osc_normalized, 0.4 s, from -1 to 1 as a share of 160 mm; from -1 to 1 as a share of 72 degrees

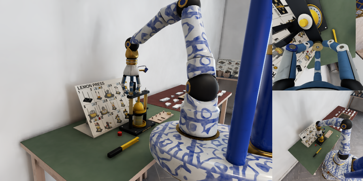R 434 -194 242, 1 0 -100, -35 93 0, 30, tips 0 -23 146, 20 12 147, -20 12 146. Base. Camera 24 691 493, 38 -89 -24, -92 -40 2

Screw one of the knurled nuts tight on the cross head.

[0.000, -0.002, 0.002, 0.000, 0.000, -0.070, 0.64, 0.000, -0.012, -0.001, 0.006, 0.006, 0.001, 0.010, -0.005, 0.000, 0.000, 0.000, 0.000]
